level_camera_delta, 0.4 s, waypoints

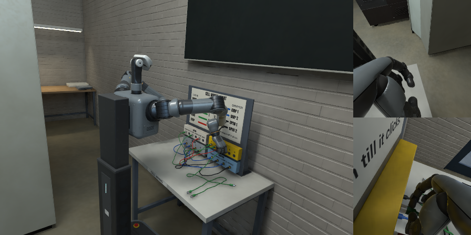R 362 663 1459, 12 95 27, 40 20 -89, 0, tips 16 34 108, 25 55 110, 6 45 63, -14 42 57. L -191 583 1844, -8 88 47, 69 -29 66, 8, tips 17 -29 108, 25 -64 109, 6 -44 75, -13 -41 66. Base. Camera 807, 2 27 96, 100 -6 0

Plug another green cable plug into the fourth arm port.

R503493503514516489500t506519490i499481484m500500500r500499501 L500500500500500500499t499500500i500500500m500500500r500500500 B500500500
